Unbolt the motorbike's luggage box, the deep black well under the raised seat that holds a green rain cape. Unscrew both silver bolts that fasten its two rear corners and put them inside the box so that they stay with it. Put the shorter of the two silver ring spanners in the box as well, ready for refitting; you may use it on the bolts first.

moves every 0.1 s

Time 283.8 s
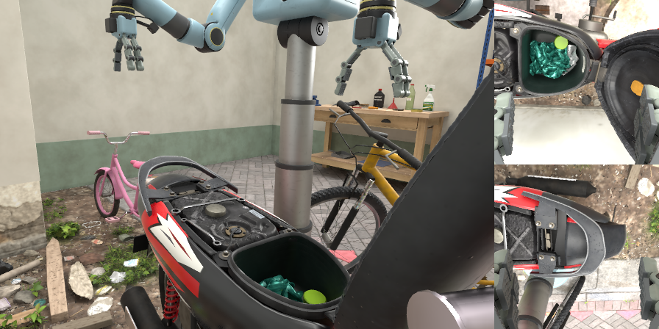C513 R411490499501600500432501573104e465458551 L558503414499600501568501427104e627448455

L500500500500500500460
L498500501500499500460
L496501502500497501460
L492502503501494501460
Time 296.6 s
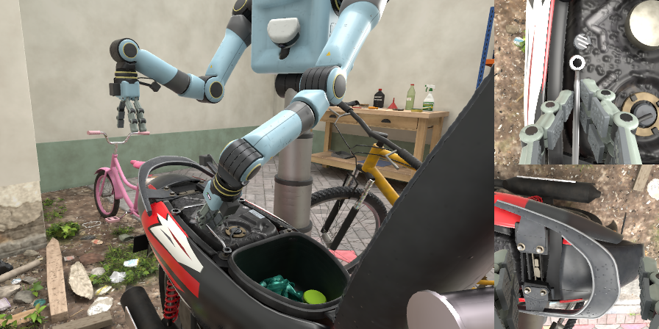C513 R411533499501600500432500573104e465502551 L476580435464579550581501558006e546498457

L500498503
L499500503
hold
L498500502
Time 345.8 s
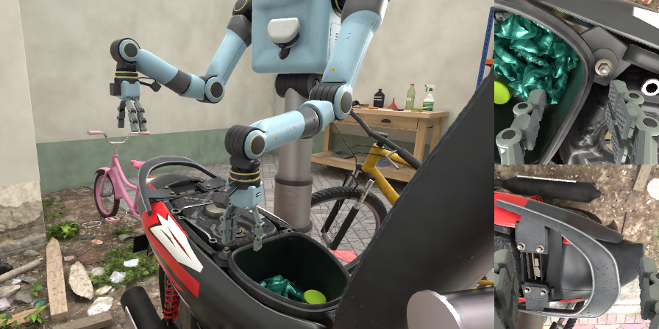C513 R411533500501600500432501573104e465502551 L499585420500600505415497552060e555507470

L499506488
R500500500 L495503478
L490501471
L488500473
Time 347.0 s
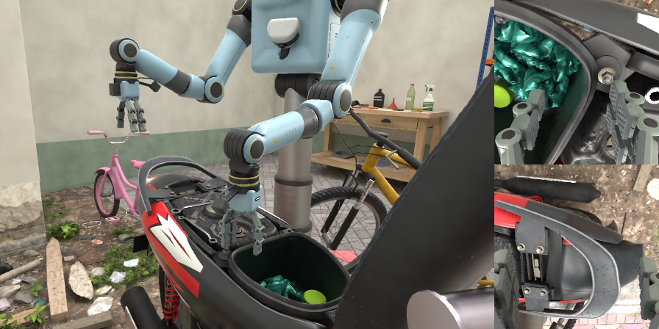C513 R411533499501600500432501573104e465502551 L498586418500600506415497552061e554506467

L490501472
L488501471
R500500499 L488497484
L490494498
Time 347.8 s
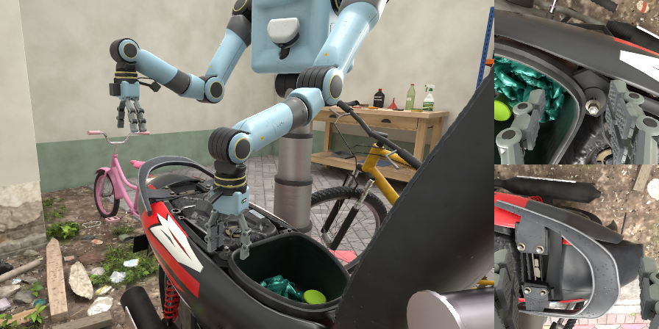C513 R411534499501600500432500573104e465502551 L491585411500600506415497552060e545498459

L503500503
R501499501 L514498517
L524497531
L520501525
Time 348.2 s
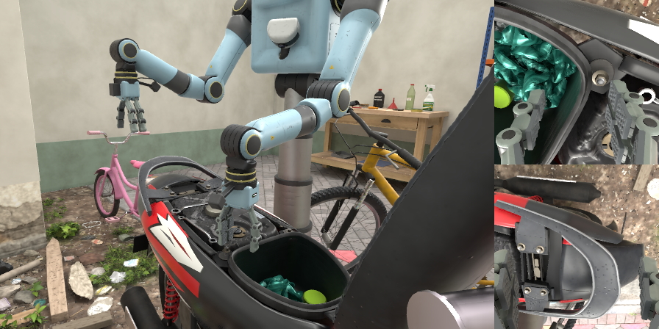C513 R411533499501600500432501573104e465502551 L498584419500600505415497552060e553506467

L509506508
L499506490
L496503480
L491501473
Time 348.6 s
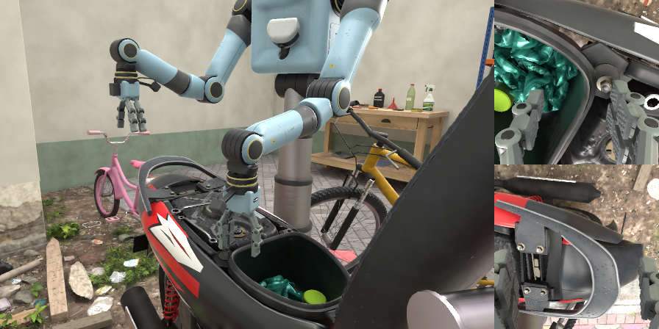C513 R411533500501600500432501573104e465502551 L496586416500600506415496553063e552505466

L488501471
R500500499 L488498483
L491494498
L506493520
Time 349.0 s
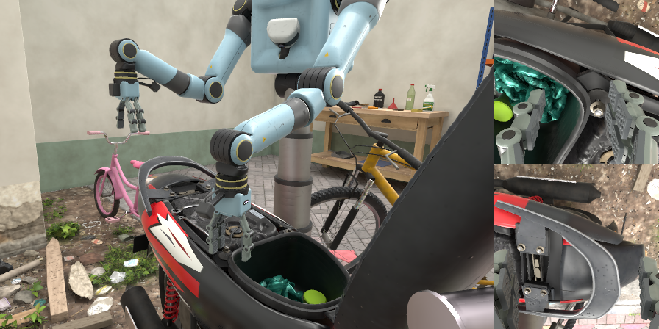C513 R411534499501600500432500573104e465502551 L492585411500600506415497552060e545498458

L521494535
R501499501 L521500527
L510506509
L500507491
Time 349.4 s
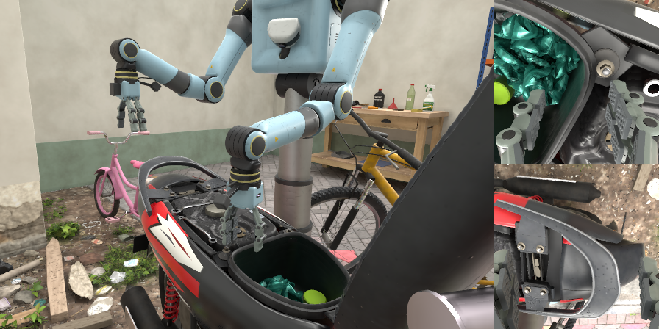C513 R411533499501600500432501573104e465502551 L499586419500600505415497552060e555507469

L496504481
R500500501 L491501474
L488501470
R500500499 L488498480
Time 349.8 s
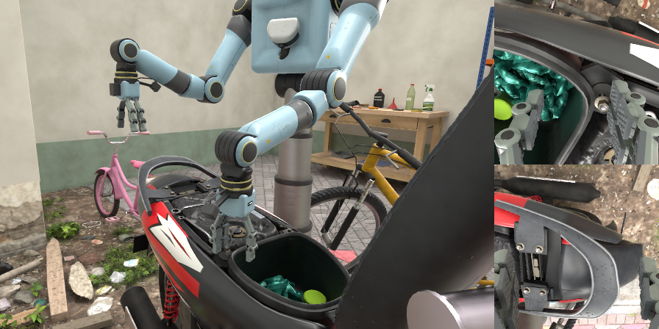C513 R411534500500600500432501573104e465502552 L493586411500600506415496552062e547499459

L490495496
L494495504
hold
R501500501
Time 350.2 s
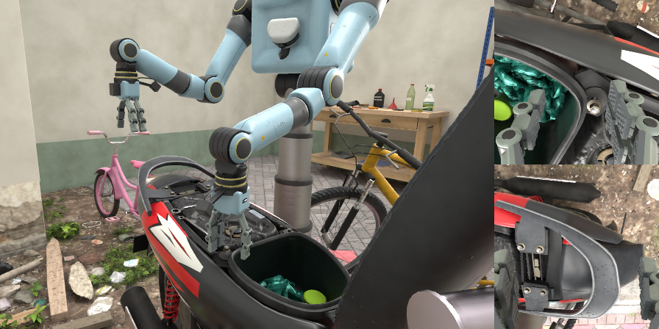C513 R411533499501600500432501573104e465502551 L491585411500600505415497552060e545498459

R500500500 L500500500
L501499501
L511498514
L523496530
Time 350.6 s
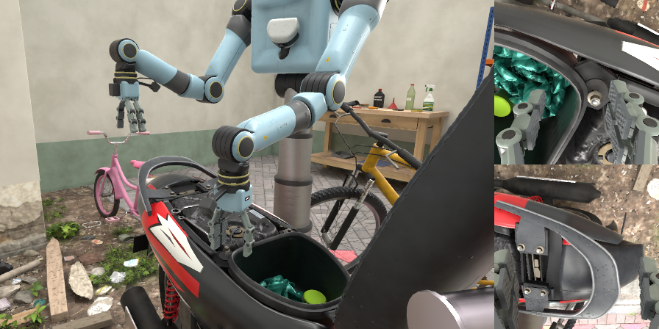C513 R411534499501600500432501573104e465502551 L493584413500600505415497552060e548501462

L522500528
L511505512
L501507493
L496504481
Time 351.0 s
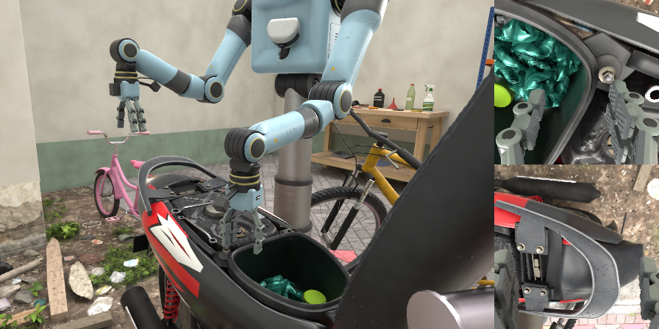C513 R411534499501600500432501573104e465502551 L498586418500600506415497552061e554507468

L492501475
L488501469
L488498479
R500500499 L489495494
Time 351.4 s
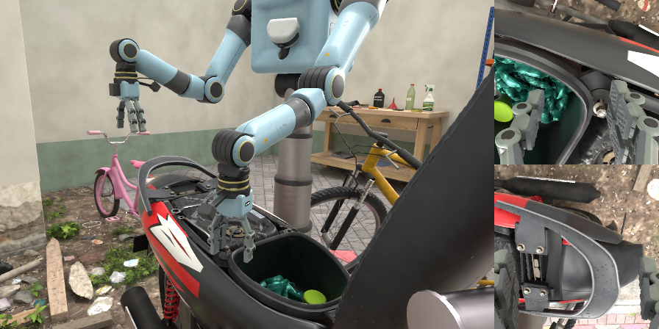C513 R411534499501600500432501573104e465502551 L493586410500600506415497552061e546498458

R501499501 L494494503
L497496504
R500500501
R500500499
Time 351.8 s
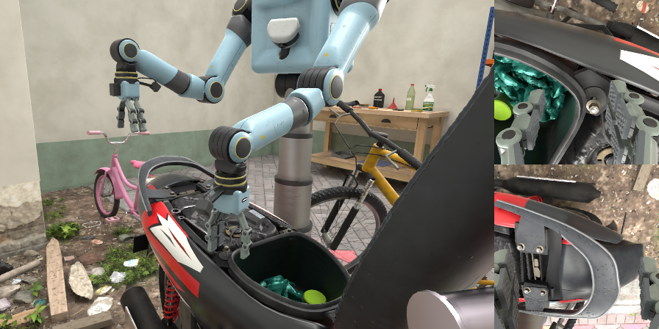C513 R411534499501600500432501573104e465502551 L491585411500600505415497552060e545498459

L500500500500499500460
L501499502500497500460
L500497503500494501462
L498496507502484502500
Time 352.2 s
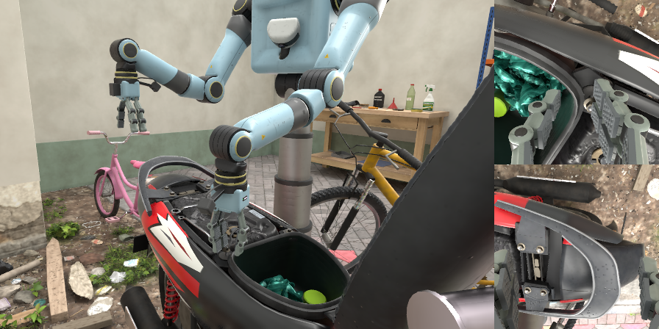C513 R411534499501600500432501573104e465502551 L491584412499600506411496545025e546499460

L497497512503473502500
R500500501 L497498512503473502500
L498499510503479502500
L499499506502487501500
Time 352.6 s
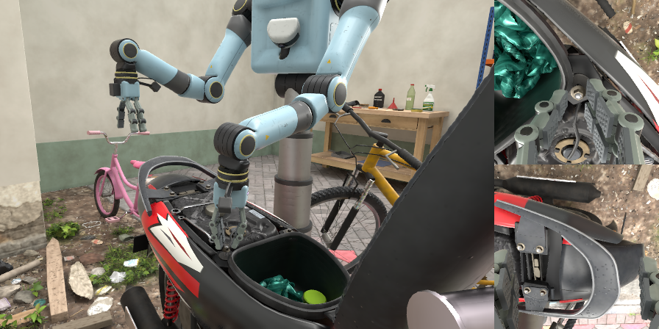C513 R411534500501600500432501573104e465502551 L490583416493599509401492511019e549502463

hold
hold
L499502500501500501500
L499505501
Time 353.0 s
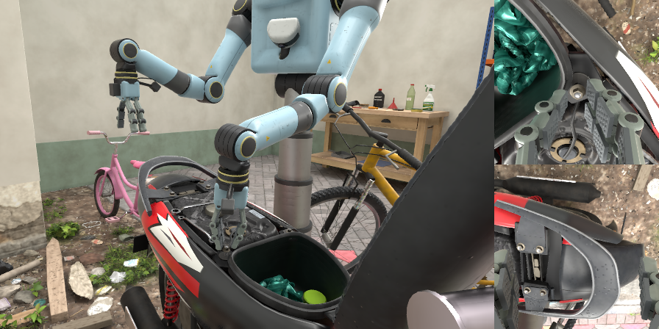C513 R411534500501600500432501573104e465502551 L490584417492599510401492508019e549502463

L500506501
L500505501
hold
hold
hold
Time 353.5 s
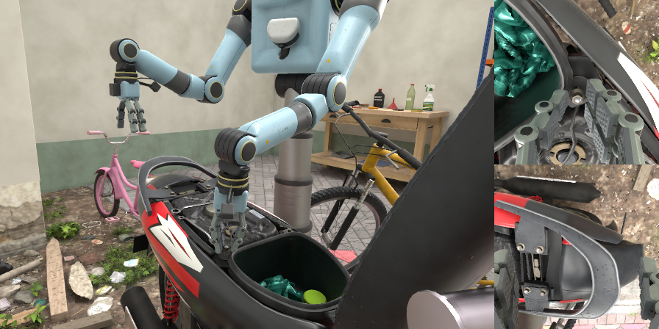C513 R411534499501600500432500573104e465502551 L490586417492599510401492508019e548502463

hold
L500500500500500500481
hold
hold
hold
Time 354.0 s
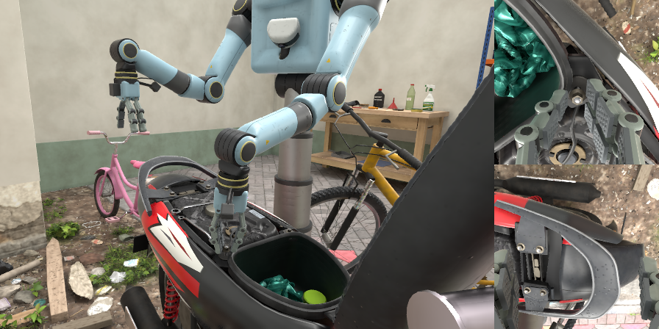C513 R411534499501600500432501573104e465502551 L489586417492599510401492508019e548502463

hold
hold
hold
hold
